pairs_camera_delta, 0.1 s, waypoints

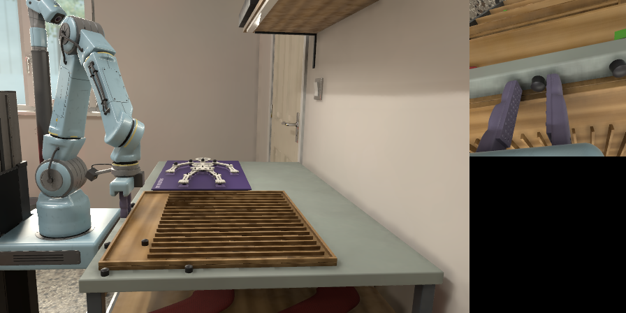R -273 132 906, -2 98 18, -8 -18 98, 28. Base. Camera 1173, 2 -98 -18

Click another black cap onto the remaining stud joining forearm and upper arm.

position x=+0 y=+4 z=+1 rotation rx=+0.0 ry=-0.5 rz=-0.4 grip=+1 | base forward=+0 left=+0 turn_left=+0.0
